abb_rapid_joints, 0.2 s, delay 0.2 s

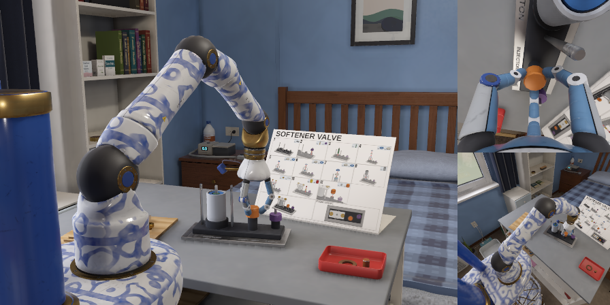R joints 11 46 4 83 -1 52 2, 597 -66 91, 0 5 -100, 99 -17 0, 31, tips 0 -22 146, 22 12 146, -20 12 146. Torso joints 564. Base. Camera -643 -573 510, 89 42 -19, 42 -91 -2
MoveAbsJ [11.1,45.5,4.4,82.9,-0.6,51.8,1.8], vmax, fine, tool0;
g_MoveTo 30.8;
Set_thumb [0.0,-21.9,145.8];
Set_index [21.8,12.1,146.0];
Set_middle [-19.8,12.5,145.7];
Set_torso [564.0];
Set_base [0.0,0.0,0.0];

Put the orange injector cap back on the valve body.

MoveAbsJ [2.5,46.0,-8.7,82.7,11.3,52.4,48.5], vmax, fine, tool0;
g_MoveTo 16.0;
Set_thumb [0.0,-6.1,138.6];
Set_index [1.1,1.0,135.5];
Set_middle [0.7,-0.5,134.8];
